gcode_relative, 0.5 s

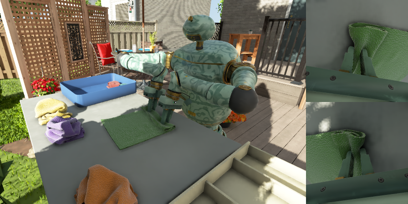R 441 -58 819, 28 5 -96, -96 6 -28, 16. L 469 83 819, 28 -6 -96, 96 -8 28, 16. Base. Camera 975 620 1232, -58 -72 -39, -78 62 1

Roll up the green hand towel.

T1 G91 G1 X4.1 Y-0.7 Z1.5 A0.0 B-0.9 C-0.2 S7.0
T2 G91 G1 X4.5 Y-0.9 Z1.5 A-0.3 B-0.9 C0.0 S6.9
